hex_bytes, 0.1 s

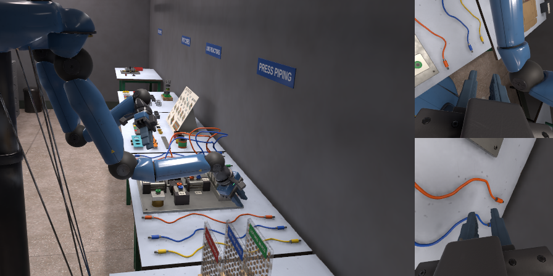R 174 662 1380, 52 79 31, 49 -58 65, 24. L -198 472 1429, 23 65 -72, -36 -63 -68, 24. Base. Camera 1559, 2 29 96, 100 -7 0

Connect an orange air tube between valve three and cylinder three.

800800800800800800BEE800800800800800800BF07E06FB852
